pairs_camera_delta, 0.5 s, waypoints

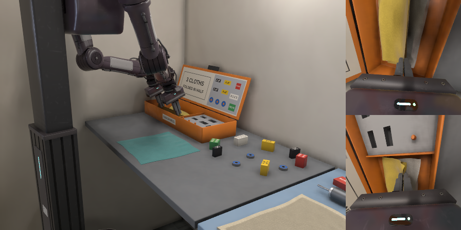R 27 -14 1536, 29 85 44, -81 46 -36, 2. L -62 -56 1675, 29 85 44, -81 46 -37, 2. Base. Camera 1278, 1 -96 -29

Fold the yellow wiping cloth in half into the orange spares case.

R: position x=-12 y=+13 z=-4 rotation rx=+0.0 ry=+0.0 rz=+0.0 grip=+1 | L: position x=-12 y=+13 z=-3 rotation rx=+0.1 ry=+0.0 rz=+0.0 grip=+1 | base forward=+0 left=+0 turn_left=+0.0
